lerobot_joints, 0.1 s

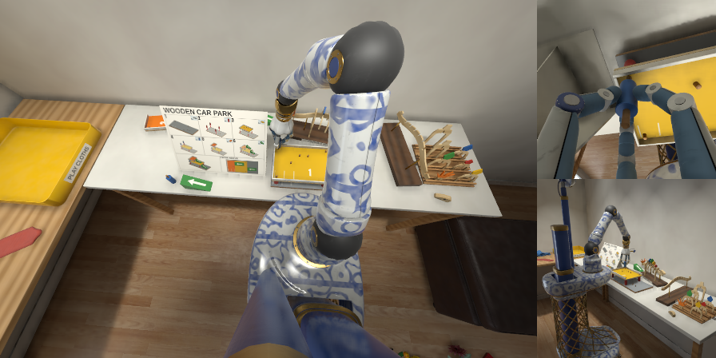R joints -9 31 10 111 -2 38 154, 466 143 133, -2 6 -100, -70 -71 -3, 17, tips 0 -15 146, 14 9 146, -15 9 145. Torso joints 525. Base. Camera -1 155 785, 40 3 -92, 7 -100 0
{"j1.pos": -9.2, "j2.pos": 31.0, "j3.pos": 9.9, "j4.pos": 111.3, "j5.pos": -2.1, "j6.pos": 38.3, "j7.pos": 154.1, "grip.pos": 12, "thumb_x.pos": 0.0, "thumb_y.pos": -14.9, "thumb_z.pos": 145.7, "index_x.pos": 14.5, "index_y.pos": 8.5, "index_z.pos": 146.0, "middle_x.pos": -15.1, "middle_y.pos": 9.0, "middle_z.pos": 145.4, "t1.pos": 524.5, "forward.pos": 0.0, "left.pos": 0.0, "turn_left.pos": 0.0}

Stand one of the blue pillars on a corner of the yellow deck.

{"j1.pos": -9.3, "j2.pos": 31.7, "j3.pos": 9.7, "j4.pos": 111.4, "j5.pos": -2.2, "j6.pos": 37.4, "j7.pos": 154.1, "grip.pos": 15, "thumb_x.pos": 0.0, "thumb_y.pos": 12.2, "thumb_z.pos": 128.6, "index_x.pos": -19.7, "index_y.pos": -12.2, "index_z.pos": 116.1, "middle_x.pos": 17.7, "middle_y.pos": -10.5, "middle_z.pos": 117.7, "t1.pos": 524.5, "forward.pos": 0.0, "left.pos": -0.1, "turn_left.pos": 0.0}
